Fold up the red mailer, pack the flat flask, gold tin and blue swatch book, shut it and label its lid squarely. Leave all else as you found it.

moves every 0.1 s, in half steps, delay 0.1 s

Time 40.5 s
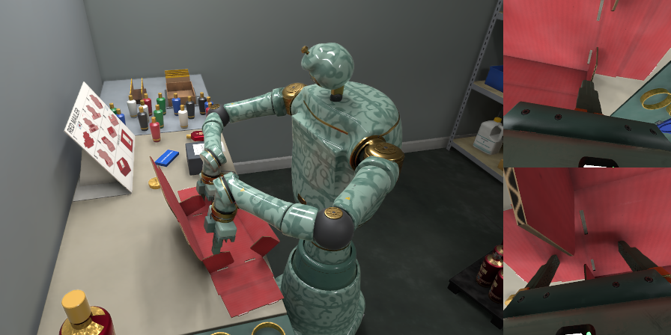C534 R459719505486599494541500409110e466660580 L475699435480598491536499407000e544641396

L508522503
hold
hold
R498510502500506498460
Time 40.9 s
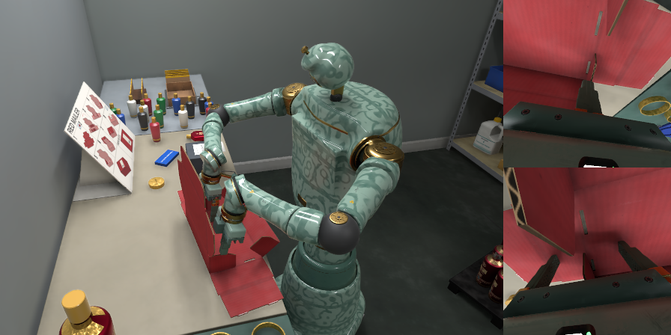C534 R458719505486599494540500409110e466660579 L478701436478597492536500407000e545642395

R496496502500506498460
R490494497500506500460
R483496491500504500460
R487508493500502500460
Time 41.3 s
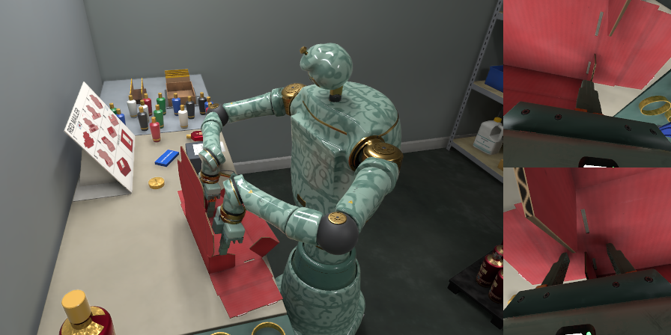C534 R457719505487599495538500407049e466660579 L478701436479597492536500407000e545642395

R494520497498500500466
R500518500
hold
hold
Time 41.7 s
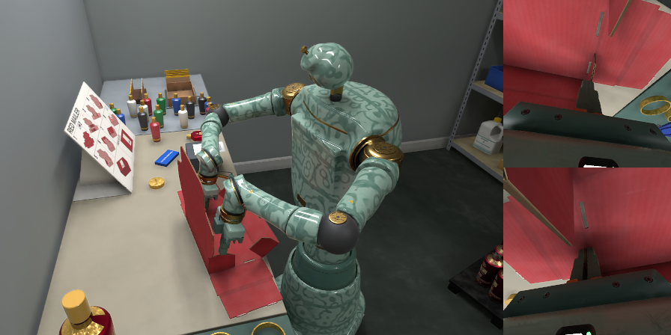C534 R456719504486599494539500408004e466660579 L478701436478597492536500407000e545642395

L508498501499516494500
L518484504499530492500
L525472506499536490500
L527468508499538490500
